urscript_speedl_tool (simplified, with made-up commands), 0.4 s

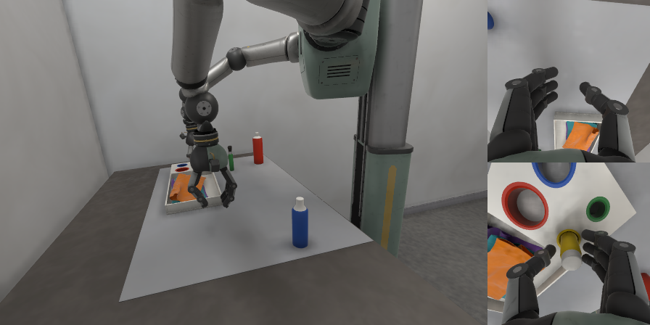R -244 321 1114, 4 100 4, 51 -6 86, 43, tips 0 -30 145, 23 28 146, 0 31 147, -23 29 147. L -97 271 564, 1 100 0, -97 1 -23, 35, tips 0 27 145, 23 -25 147, 0 -25 147, -23 -25 147. Base. Camera 394, -2 30 95, 100 8 0

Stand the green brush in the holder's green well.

right: speedl(in_tool([-0.007, 0.010, -0.100, 0.00, 0.00, 0.00]), a=5)
right: rq_move(171)
right: set_thumb([0.000, 0.005, -0.001])
right: set_index([0.000, 0.000, 0.000])
right: set_middle([0.000, -0.003, -0.001])
right: set_ring([0.000, -0.005, -0.001])
left: speedl(in_tool([0.000, 0.000, 0.000, 0.00, 0.00, 0.00]), a=5)
left: rq_move(184)
left: set_thumb([0.000, 0.000, 0.000])
left: set_index([0.000, 0.000, 0.000])
left: set_middle([0.000, 0.000, 0.000])
left: set_ring([0.000, 0.000, 0.000])
set_base([0.000, 0.000, 0.000])
